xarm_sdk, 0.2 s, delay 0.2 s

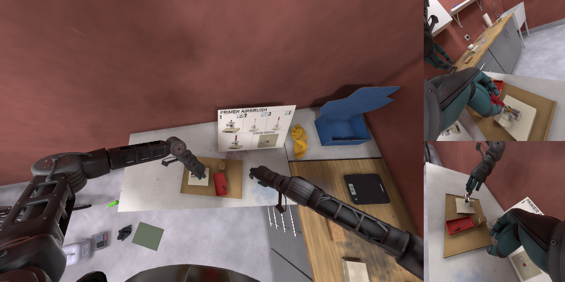R 334 -191 229, 0 1 -100, 64 77 1, 22, tips 15 29 125, 24 65 126, 6 65 125, -10 41 66. L 344 99 158, -2 0 -100, 52 85 -1, 23, tips 15 -28 124, 24 -65 125, 7 -66 125, -10 -40 66. Base. Head 6 69. Camera 216 6 970, 36 4 -93, 11 -99 0
right.set_servo_cartesian([333.5, -190.9, 228.8, 179.6, -0.3, 140.0])
right.set_gripper_position(193)
right.move_thumb(15.0, 28.5, 124.6)
right.move_index(23.8, 65.3, 125.7)
right.move_middle(6.1, 65.4, 125.3)
right.move_ring(-10.4, 40.6, 65.6)
left.set_servo_cartesian([344.0, 99.0, 158.3, -179.3, -0.8, 148.4])
left.set_gripper_position(201)
left.move_thumb(14.7, -27.8, 124.4)
left.move_index(23.5, -65.0, 125.2)
left.move_middle(6.6, -65.8, 125.1)
left.move_ring(-9.9, -40.4, 65.8)
base.move(0.0, 0.0, 0.0)
head.move(6.1, 68.7)

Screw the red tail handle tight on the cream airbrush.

right.set_servo_cartesian([333.7, -191.1, 228.8, 179.6, -0.2, 139.9])
right.set_gripper_position(195)
right.move_index(23.8, 65.2, 125.7)
right.move_middle(6.1, 66.0, 125.4)
right.move_ring(-10.4, 40.6, 65.7)
left.set_servo_cartesian([342.7, 99.0, 159.5, -179.3, -0.6, 187.0])
left.move_thumb(14.9, -27.8, 123.8)
left.move_index(23.6, -64.8, 125.8)
left.move_middle(6.1, -66.0, 125.2)
left.move_ring(-9.9, -40.4, 65.6)
base.move(0.0, 0.2, 0.0)
